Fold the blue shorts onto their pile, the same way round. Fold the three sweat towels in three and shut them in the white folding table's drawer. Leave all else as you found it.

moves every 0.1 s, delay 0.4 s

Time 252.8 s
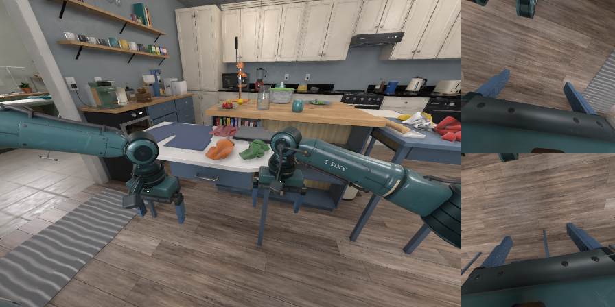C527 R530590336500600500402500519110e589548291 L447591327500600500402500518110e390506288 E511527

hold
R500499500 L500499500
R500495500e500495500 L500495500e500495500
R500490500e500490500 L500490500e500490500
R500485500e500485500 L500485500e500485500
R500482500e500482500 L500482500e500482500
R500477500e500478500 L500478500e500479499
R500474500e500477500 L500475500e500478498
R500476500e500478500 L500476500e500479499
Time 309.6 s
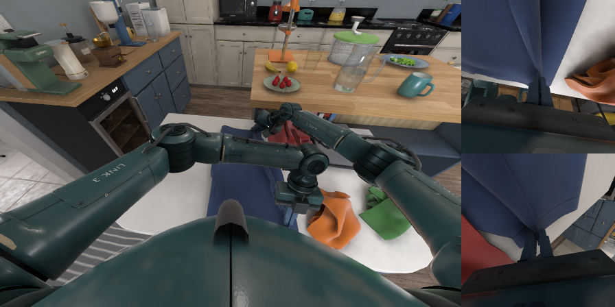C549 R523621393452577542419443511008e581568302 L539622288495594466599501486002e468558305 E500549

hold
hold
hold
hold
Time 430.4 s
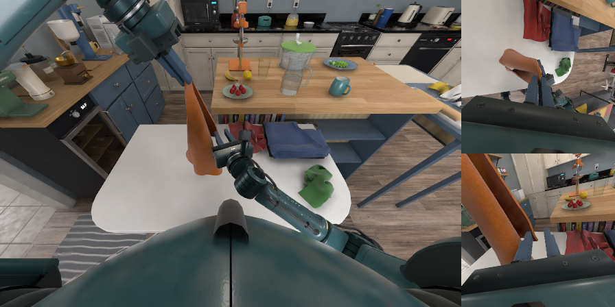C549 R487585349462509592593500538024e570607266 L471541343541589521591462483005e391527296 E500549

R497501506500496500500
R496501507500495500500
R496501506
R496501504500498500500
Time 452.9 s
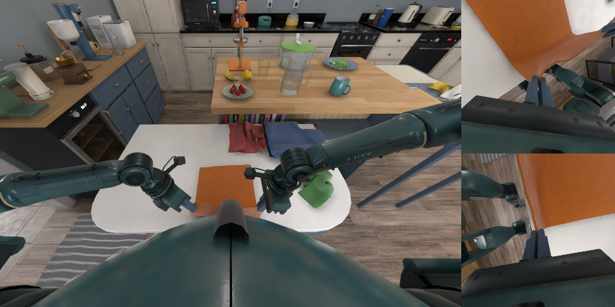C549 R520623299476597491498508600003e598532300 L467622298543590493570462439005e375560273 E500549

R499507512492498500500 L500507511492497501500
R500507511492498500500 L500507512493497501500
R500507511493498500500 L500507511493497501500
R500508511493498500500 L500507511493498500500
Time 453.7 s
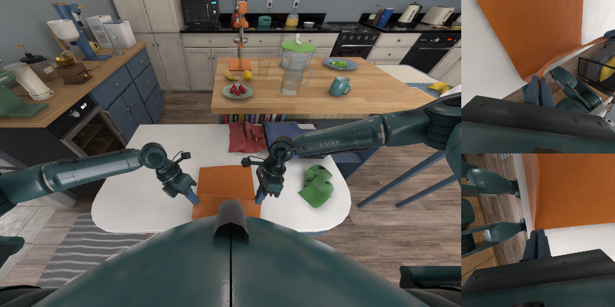C549 R520630308477592469492530595003e594539303 L467629307541588476575452455005e381564280 E500549

R500509510494498500500 L500508510494499501500
R500509511493499500500 L500509510494499501500
R500509511493499500500 L500509510494499501500
R500509510494498500500 L500510510494498501500
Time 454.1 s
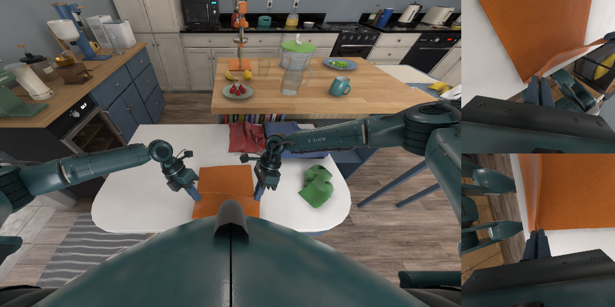C549 R520633313478588458490541591003e588546306 L467633312541585468577449462005e386566285 E500549

R500509509494498500500 L500510509495498500500
R500510509495499500500 L500510508495499500500
R500511509495499500500 L500510508496500500500
R500512508496499500500 L501511508497500501500
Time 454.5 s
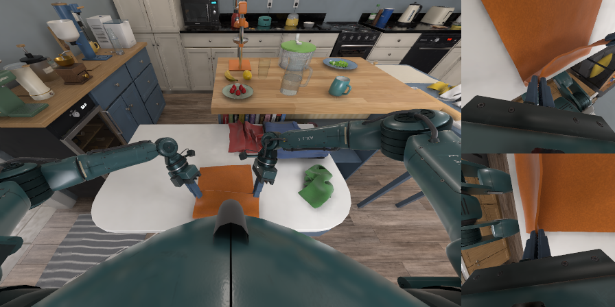C549 R520637317479584450488548587003e584550307 L467636315540583462578447467005e390568287 E500549

R500512507496499500500 L500512508497499501500
R500510507497499500500 L500510507497499500500
R500509506497499500500 L500508506498500500500
R500507504498499500500 L500506504499500500500
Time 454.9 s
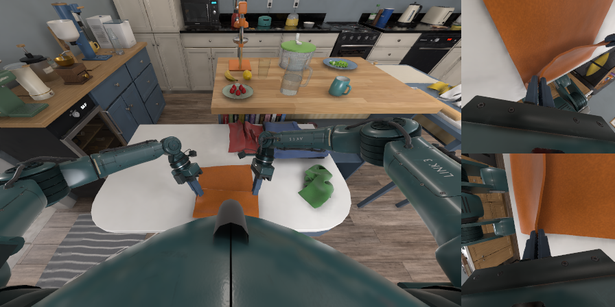C549 R520641321480580443486555582003e578556308 L467641319541580457578445471005e395571290 E500549

R500504502 L500504503499500500500e506509498
R500502501499500500500 L500502502
hold
R500500500
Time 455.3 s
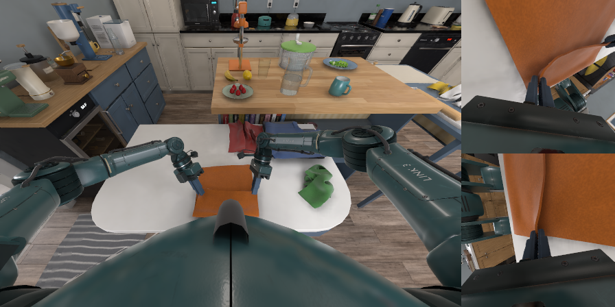C549 R520645323481577439485559579003e571561308 L467645321541579454579444474005e400573292 E500549

hold
hold
R500500503 L500500502e503508497
R500500506500500500511 L500500504500500500509e506514494
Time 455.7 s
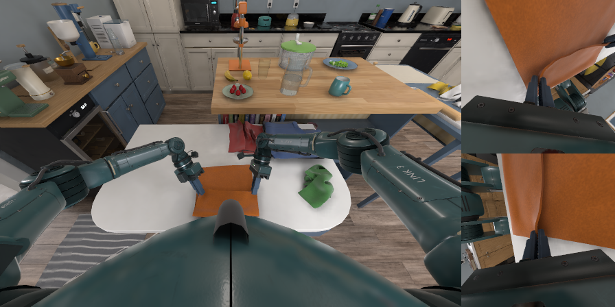C549 R520646324481576438485560579003e569563308 L467646322541578453579444475005e401576292 E500549

R500499503 L501500503e506511496
R500499499500500500515 L502499501500500500511
R501498498 L503498499
R501498498500500500508 L503498499500500500507
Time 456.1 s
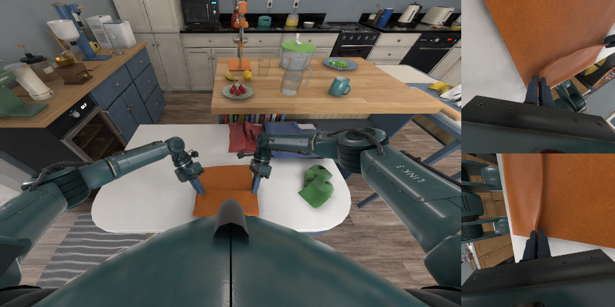C549 R520646325481576438485560579003e569563308 L467645322541578453579444474005e402577291 E500549

R501498497 L502498499
R501498497 L502498499
hold
hold
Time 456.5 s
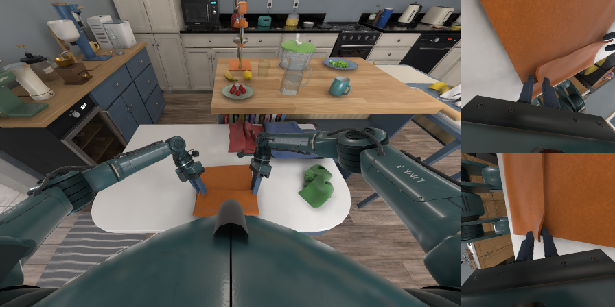C549 R520645325481576438485560579023e569562308 L468645323541578453579444475023e403579290 E500549

hold
R500498502 L498495503
R501496503 L495490506
R501494505 L492485509
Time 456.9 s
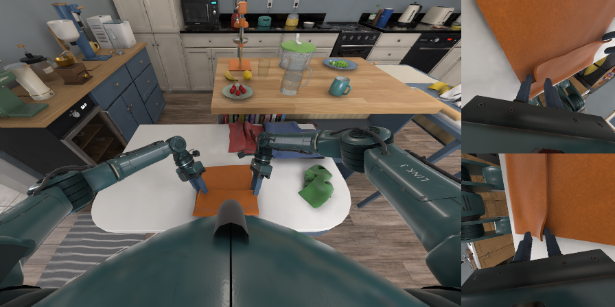C549 R521645324481576438485560579026e570562308 L468644322541578453579444475025e403579290 E500549

R502492506 L491484510500499501516
R502490508 L492485511499496503500
R503490508 L494488511499492505500
R502492507 L496491511499488506500
R501493506500500500516 L497494511499486508500
